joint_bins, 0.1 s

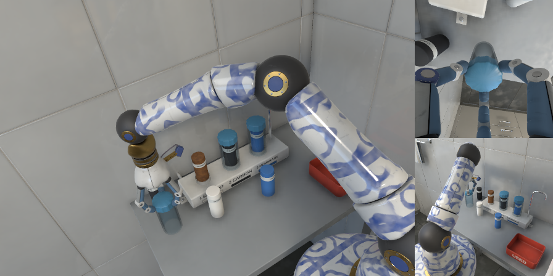R joints -7 48 43 77 -33 68 -109, 529 287 122, 0 -1 -100, -95 32 0, 52, tips 0 -34 146, 29 16 146, -29 17 146. Torso joints 521. Base. Camera -49 367 756, 72 -30 -63, -50 -85 -15

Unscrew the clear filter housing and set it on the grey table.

128 128 128 128 128 128 128 100 128 126 128 128 128 128 128 128 128 128 128 128 128
